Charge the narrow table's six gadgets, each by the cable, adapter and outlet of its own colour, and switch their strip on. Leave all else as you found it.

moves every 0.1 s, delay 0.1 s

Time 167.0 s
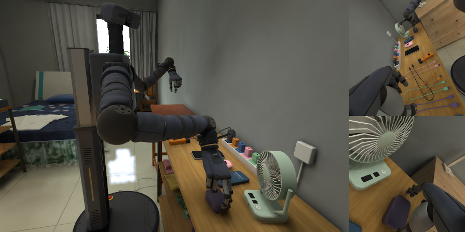C516 R538599370495600499530501405090t515494625i523600626m506600626r490540566l479539560e467534350 L501541563500600500452500588028t515483624i515424625m507457574r490460566l479461560e437543610

R500515501
R500509500
hold
hold
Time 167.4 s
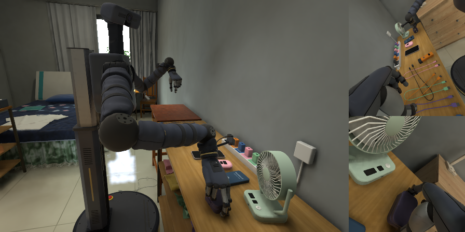C516 R537605370494600499530501405090t515494625i523600626m506600626r490540566l479539560e467539351 L501541563500600500452500588028t515483624i515424625m507457574r490460566l479461560e437543610

hold
Rt500504500i500497500m500497500
Ri500496500m500496500
Rt500504500m500496500
Rt500504500i500497500m500496500
Rt500504500i500497500m500496500
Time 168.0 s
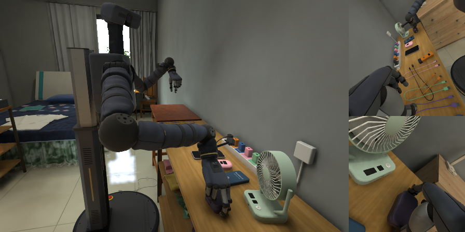C516 R537605370494600499530500405082t515499625i523596626m506596626r490540566l479539560e467539351 L501541563500600500452500588028t515483624i515424625m507457574r490460566l479461560e437543610

Rt500504500i500497500m500495500
Rt500504500i500497500m500495500
Rt500499500i500497500m501500500
Ri500497500
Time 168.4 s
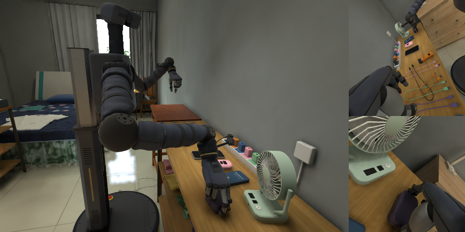C516 R537605370494600499530500405076t515502625i523593626m506593626r490540566l479539560e467539351 L501541563500600500452500588028t515483624i515424625m507457574r490460566l479461560e437543610

Rt500511500i500497500m500495499r500500499l500500499
Rt501526499i500492501m500488499r500500497l500500497
Rt502536496i499487500m499484498l501500497
Rt502533497i499485500m500484498r500500497
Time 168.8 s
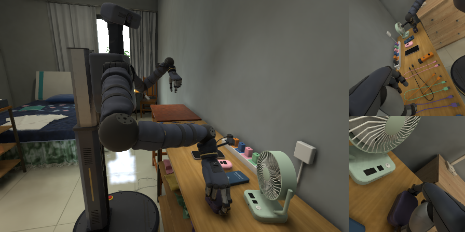C516 R537605370494600499530500405073t515503625i523592626m506592625r490540565l479539559e467539351 L501541563500600500452500588028t515483624i515424625m507457574r490460566l479461560e437543610

Rt502533496i499483500m500482498r500500497l501501498
Rl500500498
Rr500500497l500500498
R500499500t501533496r500500497l500500498
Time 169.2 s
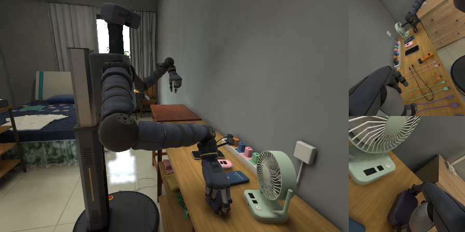C516 R537605370494600499530500405072t515504625i523591626m507592625r490540561l479539555e467539351 L501541563500600500452500588028t515483624i515424625m507457574r490460566l479461560e437543610

R500494500
R500489500r500501497l500501498
R500483500
R500480500
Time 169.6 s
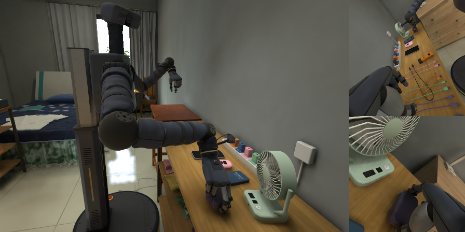C516 R537602370494600499530500405072t515504625i523591626m507592625r490540558l479540553e467538351 L501541563500600500452500588028t515483624i515424625m507457574r490460566l479461560e437543610

R500486500r499501499l500501499
hold
hold
Rm499482498r500501499l500501499
R500499500
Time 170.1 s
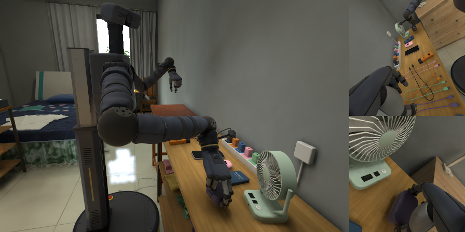C516 R538598370494600499530500405072t515504625i523591626m507592625r490542557l478542552e467535350 L501541563500600500452500588028t515483624i515424625m507457574r490460566l479461560e437543610

R500492502500499500500
R501486504500496500500
R502487507501491500500
R503492511501486500500
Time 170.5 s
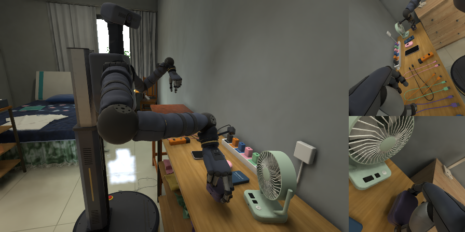C516 R538594372494600499534501406072t515504625i523591626m506592625r490542556l478542551e467533349 L501541563500600500452500588028t515483624i515424625m507457574r490460566l479461560e437543610

R504497514501482500500
R505499515501480500500
R505500516502480500500
R505500516502481500500
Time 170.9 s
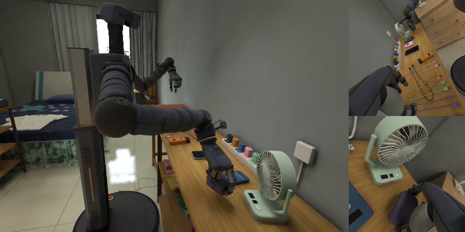C516 R540593377495600499557502418072t515504625i523591626m506592625r490542556l478542551e467528348 L501541563500600500452500588028t515483624i515424625m507457574r490460566l479461560e437543610

R505500516501481500500
R504500516501480499500
R504500516501480499500
R503500516501481500500
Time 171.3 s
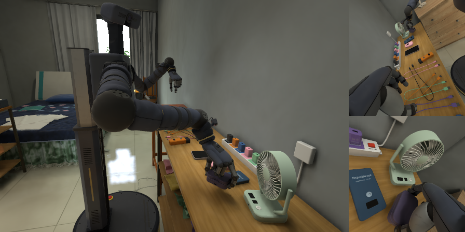C516 R542593385495600499581503441072t515504625i523591626m506592625r490542556l478542551e466524347 L501541563500600500452500588028t515483624i515424625m507457574r490460566l479461560e437543610

R503499516501481500500
R503500516502480500500
R503500516502480500500
R502500516501481499500
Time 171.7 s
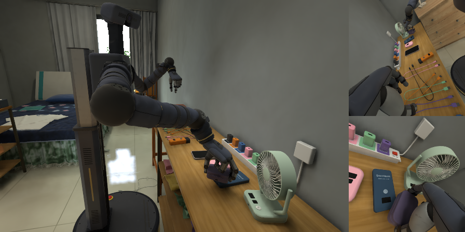C516 R543593391495600499593504464072t515504625i523591626m506592625r490542556l478542551e466521346 L501541563500600500452500588028t515483624i515424625m507457574r490460566l479461560e437543610

R501500517501481499500
R501500517501481500500
R501500516501480500500
R501500516501480500500
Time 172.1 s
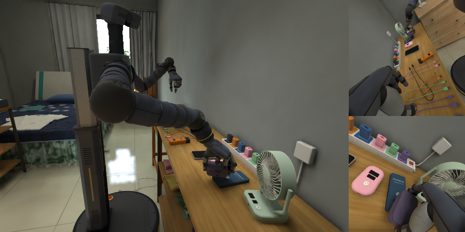C516 R543593399496600499600504496072t515504625i523591626m506592625r490542556l478542551e466519346 L501541563500600500452500588028t515483624i515424625m507457574r490460566l479461560e437543610

R500500516501481500500
R499500517502481500500
R498500516502480499500
R498500516501480499500
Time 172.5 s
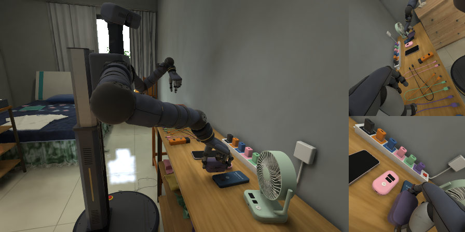C516 R543594406497600500597503525072t515504625i523591626m506592625r490542556l478542551e466520346 L501541563500600500452500588028t515483624i515424625m507457574r490460566l479461560e437543610

R498500516501481500500
R497500517501481500500
R496500516501480500500
R496500516501480500500
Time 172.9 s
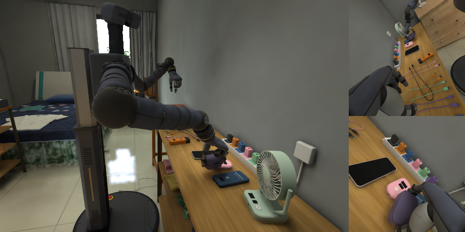C516 R542594413497600500586503552072t515504625i523591626m506592625r490542556l478542551e467523347 L501541563500600500452500588028t515483624i515424625m507457574r490460566l479461560e437543610

R495500515501480499500
R494500515500480499500
R494500515500481500500
R494500515501481500500
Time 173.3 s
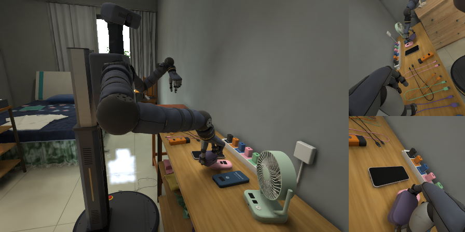C516 R539594420497600499567502574072t515504625i523591626m506592625r490542556l478542551e469528348 L501541563500600500452500588028t515483624i515424625m507457574r490460566l479461560e437543610

R493500515501480500500
R492500515500480500500
R492500514500480500500
R492500514501480500500
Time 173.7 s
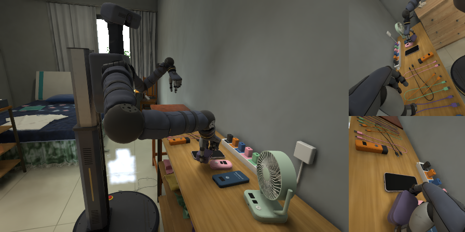C516 R536594426498600499543502590072t515504625i523591626m506592625r490542556l478542551e471535351 L501541563500600500452500588028t515483624i515424625m507457574r490460566l479461560e437543610

R491500514501480500500
R491500514501481500500
R491500513500481499500
R490500513500480499500
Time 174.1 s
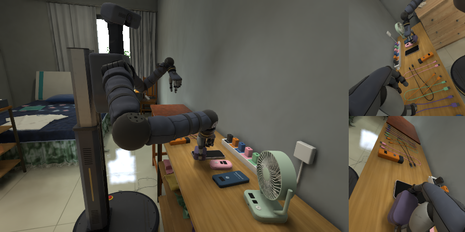C516 R533594432498600500518500598072t515504625i523591626m506592625r490542556l478542551e474539354 L501541563500600500452500588028t515483624i515424625m507457574r490460566l479461560e437543610

R489500513501480500500
R490500513501481500500
R490500512500481500500
R489500512500481500500
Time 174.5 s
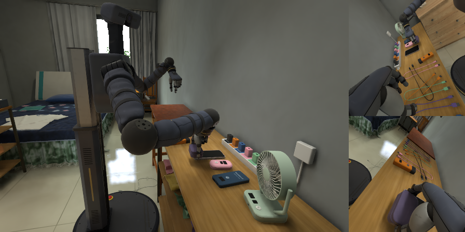C516 R528594438499600500485500599072t515504625i523591626m506592625r490542556l478542551e479546359 L501541563500600500452500588028t515483624i515424625m507457574r490460566l479461560e437543610

R488500512500480500500
R489500512500480500500
R489500512500481500500
R488500512500481500500
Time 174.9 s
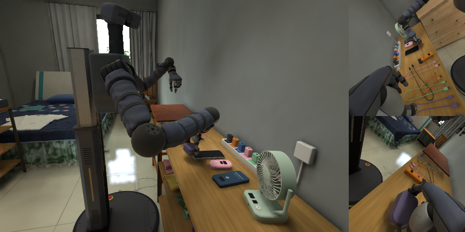C516 R524594442499600500460500592072t515504625i523591626m506592625r490542556l478542551e483549363 L501541563500600500452500588028t515483624i515424625m507457574r490460566l479461560e437543610

R488500512500480500500
R488500511500480500500
R488500511500481500500
R487500511501481500500
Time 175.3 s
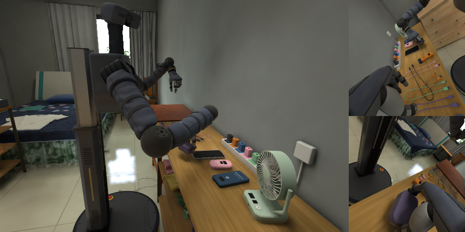C516 R518594447500600500436500576072t515504625i523591626m506592625r490542556l478542551e488553369 L501541563500600500452500588028t515483624i515424625m507457574r490460566l479461560e437543610

R487500511501481500500
R488502511500481500500
R489506510500483500500
R490510509500487500500
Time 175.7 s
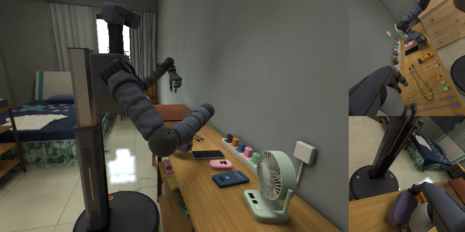C516 R513596452500600501415499553072t515504625i523591626m506592625r490542556l478542551e494557377 L501541563500600500452500588028t515483624i515424625m507457574r490460566l479461560e437543610

R493515506500493500500
R497518502
R499513500
hold
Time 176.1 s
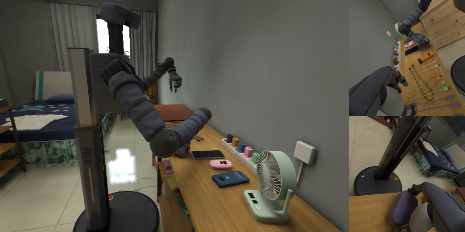C516 R511602454500600500412499548072t515504625i523591626m506592625r490542556l478542551e493559379 L501541563500600500452500588028t515483624i515424625m507457574r490460566l479461560e437543610

hold
hold
R499502500
R499506499
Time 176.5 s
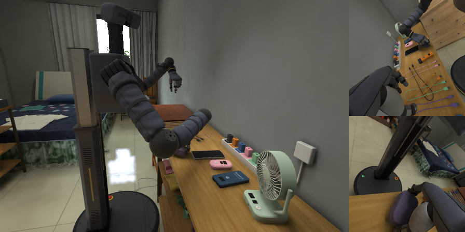C516 R511602454500600501412500548072t515504625i523591626m506592625r490542556l478542551e493559379 L501541563500600500452500588028t515483624i515424625m507457574r490460566l479461560e437543610

R499507499
R500506500499499499500
R500504500
R500501500500500500500
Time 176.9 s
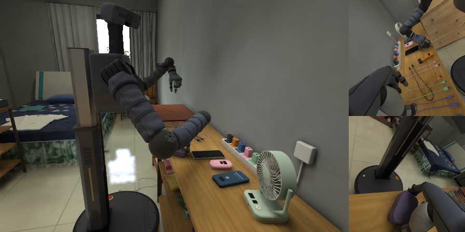C516 R510605453500600500412501547072t515504625i523591626m506592625r490542556l478542551e493560379 L501541563500600500452500588028t515483624i515424625m507457574r490460566l479461560e437543610

Rt500532496i498483500m501482498r500501500
hold
Rt500525498i499487500m500486499
Rt501508500i500496500m499495500
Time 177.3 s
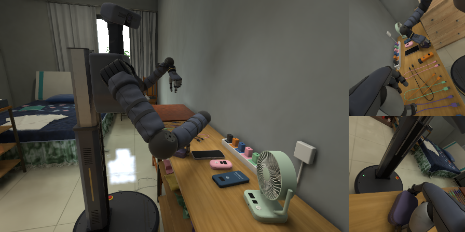C516 R510605453500600500412500547072t514504625i523591626m507592625r490543556l478542551e492560379 L501541563500600500452500588028t515483624i515424625m507457574r490460566l479461560e437543610

Rt501499500i500501500m499501500r500499500
Rt501498500i500503500m500502500
Rt501498500i500504500m500504500
Rt500497500i500504500m500504500
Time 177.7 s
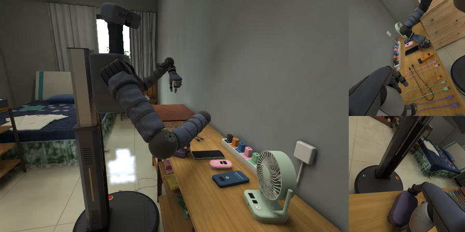C516 R510605453500600500412500547077t515501624i523594626m506594625r490542556l478542551e492560379 L501541563500600500452500588028t515483624i515424625m507457574r490460566l479461560e437543610

R500500500t500493500i500505500m500506500r500499504l500498503
Rm500504500l500499503
Rr500499507l500499504
Rr500499505l500499502
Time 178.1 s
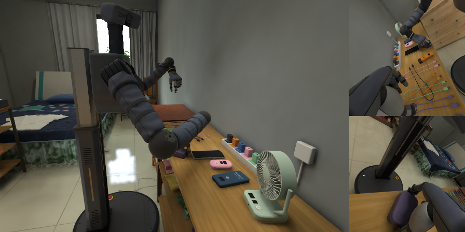C516 R510605453500600500412500547090t515494624i523599626m506599625r490541560l478541554e492560379 L501541563500600500452500588028t515483624i515424625m507457574r490460566l479461560e437543610

Rr500500504l501498504
Rr500500502
Rr500500502l501499504
Rr500500502l500500502
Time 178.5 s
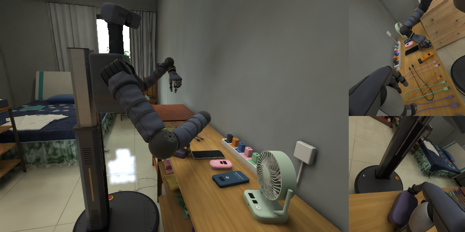C516 R510605453500600500412500547090t515494624i523599626m506599625r490540565l479539559e492560379 L501541563500600500452500588028t515483624i515424625m507457574r490460566l479461560e437543610

R500498500
R500491500
R500483500
R500479500
R500478500
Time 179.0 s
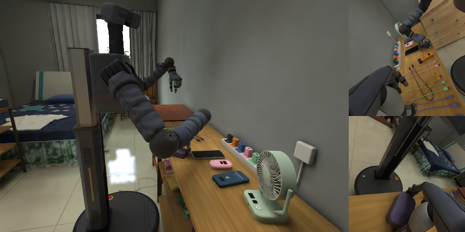C516 R511601453500600500412500547090t515494624i523599626m506599625r490540566l478539559e493559379 L501541563500600500452500588028t515483624i515424625m507457574r490460566l479461560e437543610

R500478500
R499481500
R500489500
hold
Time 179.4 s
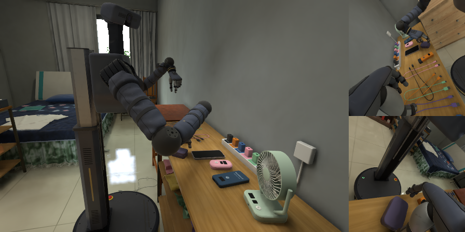C516 R510592453500600500412500547090t515494624i523599626m506599625r490540566l478539559e496556379 L501541563500600500452500588028t515483624i515424625m507457574r490460566l479461560e437543610

R500500500
hold
Re502495498
Re507485494
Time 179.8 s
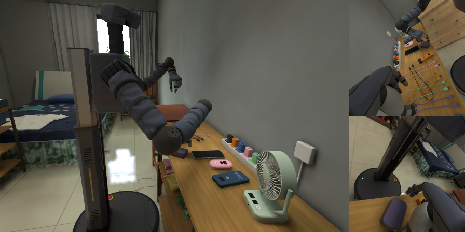C516 R510592453500600500412500547090t515494624i523599626m506599625r490540566l478539559e496556379 L501541563500600500452500588028t515483624i515424625m507457574r490460566l479461560e437543610

Re510477491
Re511474491
Re511473492
Re511473494
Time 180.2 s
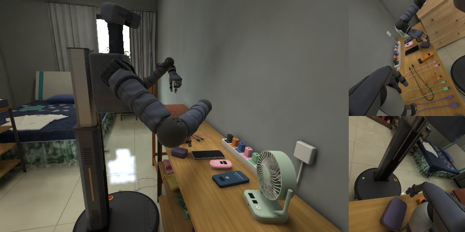C516 R510592453500600500412500547090t515494624i523599626m506599625r490540566l478539559e500545375 L501541563500600500452500588028t515483624i515424625m507457574r490460566l479461560e437543610

Re510474495
Re510475497
Re510475499
Re509475499
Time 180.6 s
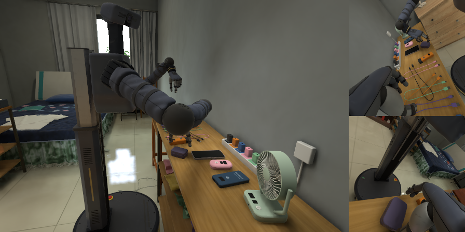C516 R510592453500600500412500547090t515494624i523599626m506599625r490540566l478539559e504537374 L501541563500600500452500588028t515483624i515424625m507457574r490460566l479461560e437543610

Re509475501
Re509475502
Re509475504
Re507480504
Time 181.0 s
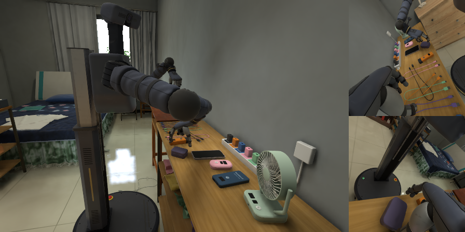C516 R510592453500600500412500547090t515494624i523599626m506599625r490540566l478539559e508526374 L501541563500600500452500588028t515483624i515424625m507457574r490460566l479461560e437543610

hold
hold
hold
R503500497500506500500t500504500i500497500m500497500
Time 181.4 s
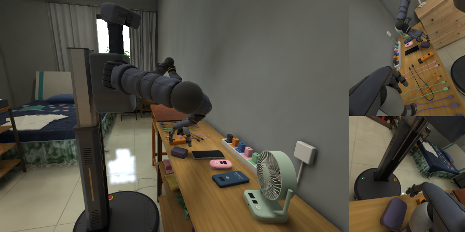C516 R510592453500600500412500547090t515494624i523599626m506599625r490540566l478539559e509521375 L501541563500600500452500588028t515483624i515424625m507457574r490460566l479461560e437543610

R505500494500513500500t500507501
R507500492500517500500t501525502i500489502m500488500r500500498l501500498
R508500491500519500500t500506501i500498500m500497500r499500500l501500500
R508500491500519500500t501522500i500489501m500489500r500500498l501500499e485496484
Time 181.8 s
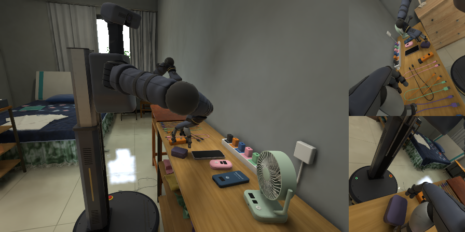C516 R513592451500600500422500563069t515508626i523593627m506592625r490540565l479539558e506521370 L501541563500600500452500588028t515483624i515424625m507457574r490460566l479461560e437543610

R508500491500519500500t500488498i501503499m500504500r500500501l500500501e486494486
R508499491500519500500l500500501
R508500491500520499500
R508500491500520499500i500503499
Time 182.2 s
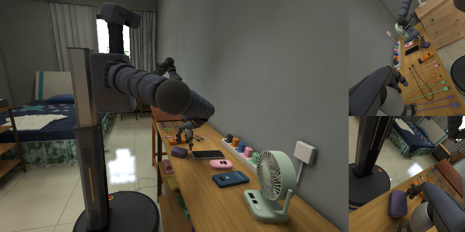C516 R516592447500600500444500583076t515503625i524593626m506594625r490540566l479539559e499519364 L501541563500600500452500588028t515483624i515424625m507457574r490460566l479461560e437543610

R508500491500519500500
R508500491500519500500
R508500491500519500500
R508499491500519500500
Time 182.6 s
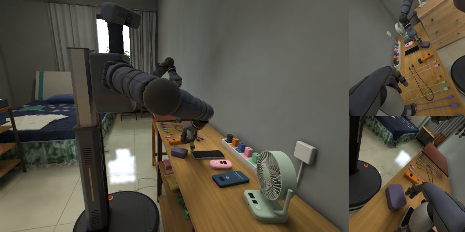C516 R520592443500600499473500596081t515499624i524595625m506595625r490540566l479539559e491518357 L501541563500600500452500588028t515483624i515424625m507457574r490460566l479461560e437543610

R508499492500520500500
R508500491500520499500
R508500491500519499500
R508500491500519500500
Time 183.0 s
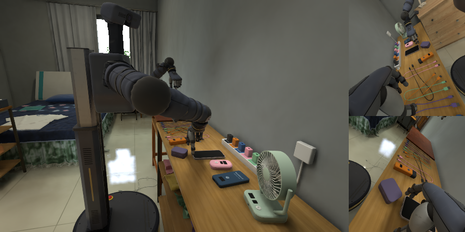C516 R524592439500600500499500600081t515499624i524595625m506595625r490540566l479539559e486517354 L501541563500600500452500588028t515483624i515424625m507457574r490460566l479461560e437543610

R508500491500519500500
R508500491500519500500
R508500492500519500500
R508500491500520500500
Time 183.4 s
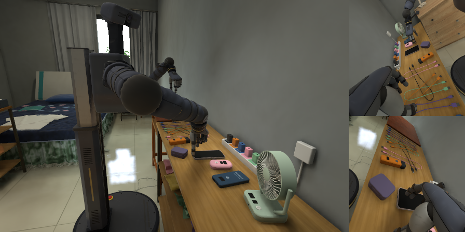C516 R528592435500600499531500595081t515499624i524595625m506595625r490540566l479539559e480516351 L501541563500600500452500588028t515483624i515424625m507457574r490460566l479461560e437543610

R508500491500520499500
R508500491500520499500
R509500491500520500500
R508499491500519500500
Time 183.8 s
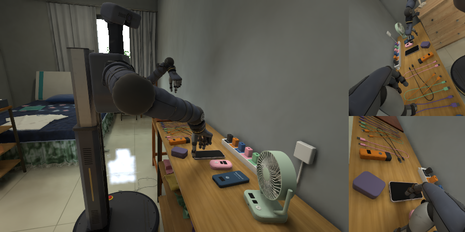C516 R531592432501600500554500584081t515499624i524595625m506595625r490540566l479539559e477515350 L501541563500600500452500588028t515483624i515424625m507457574r490460566l479461560e437543610

R508499491500519500500
R508500491500520500500
R508500492500520500500
R508500492500520500500
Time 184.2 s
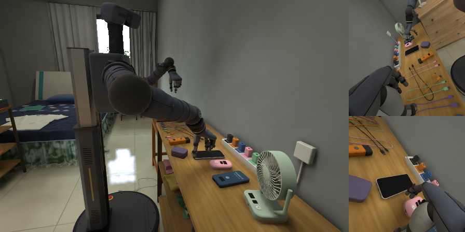C516 R534592428500600499576500565081t515499624i524595625m506595625r490540566l479539559e475515349 L501541563500600500452500588028t515483624i515424625m507457574r490460566l479461560e437543610

R509500491500520500500
R508500491500520500500
R508500492500519499500
R508500492500519499500e507499502
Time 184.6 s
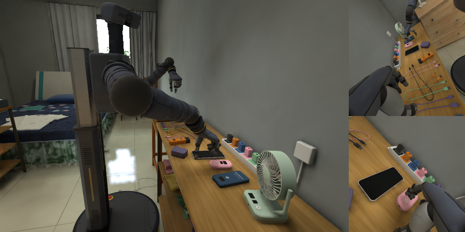C516 R538591424500600500591500540081t515499624i524595625m506595625r490540566l479539559e476516349 L501541563500600500452500588028t515483624i515424625m507457574r490460566l479461560e437543610

R508500491500520500500
R509499491500520500500
R508500491500519500500
R508500491500519500500
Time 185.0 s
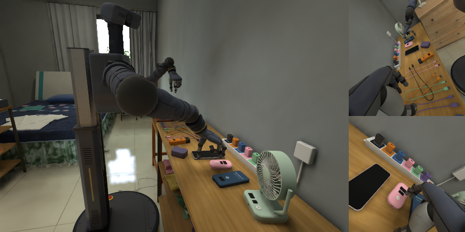C516 R542591421501600500599499513081t515499624i524595625m506595625r490540566l479539559e479516350 L501541563500600500452500588028t515483624i515424625m507457574r490460566l479461560e437543610

R508500491500520500500
R508500492499520500500
R508500491499519500500
R508500491500519500500
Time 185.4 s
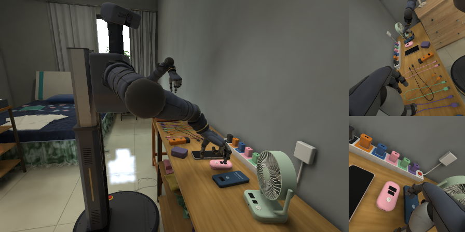C516 R545591417501600499599499483081t515499624i524595625m506595625r490540566l479539559e483518353 L501541563500600500452500588028t515483624i515424625m507457574r490460566l479461560e437543610

R509499491500519500500
R509499492500519500500
R508500492500520500500
R508500491500520500500e514500509
